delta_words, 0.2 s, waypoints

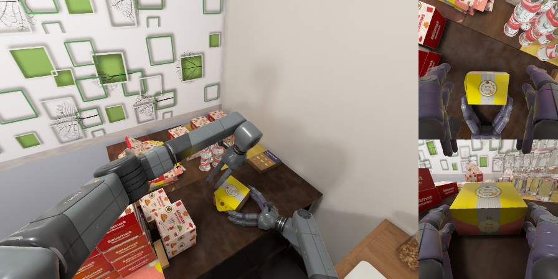R 152 783 542, -77 14 62, 63 0 78, 151, tips 22 -87 176, 22 88 176, -22 88 176, -22 -88 176. L 71 642 607, -26 94 22, 62 -1 78, 151, tips 22 87 176, 22 -88 176, -22 -87 176, -22 88 176. Camera 822, 0 60 80, 100 0 0

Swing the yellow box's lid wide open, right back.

R right 0 close 11t500510500i500491500m500491500r500510500 L down 18 tipaway 0t500500500i500500500m500500501r500500500
